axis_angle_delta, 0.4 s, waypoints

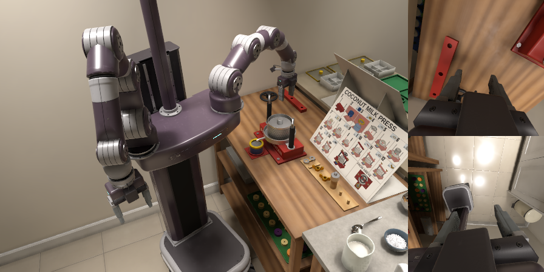R 280 -318 1099, 1 0 -100, -1 -100 0, 78. L -92 680 874, 1 -1 -100, 0 -100 1, 60. Base. Camera 932 -422 1831, -68 38 -63, 56 82 -11

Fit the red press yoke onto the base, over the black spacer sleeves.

right position: 0.1 -0.1 -0.1
left position: -0.2 0.2 -0.8; rotation: 0.76 0.42 -0.50 0.9
base: 0.0 0.0 0.0
